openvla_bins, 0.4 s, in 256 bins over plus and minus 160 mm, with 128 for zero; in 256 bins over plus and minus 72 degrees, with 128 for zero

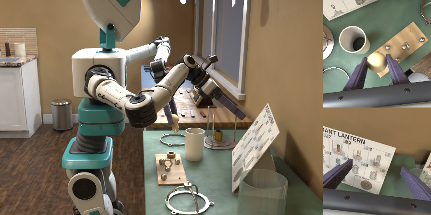R 281 10 1294, 76 62 19, 1 27 -96, 128. L 54 59 1596, 27 96 8, -45 20 -87, 48. Base. Camera 682, 1 -96 -27

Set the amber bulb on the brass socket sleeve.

128 128 128 128 128 128 255 156 80 133 113 122 103 84 128 128 128
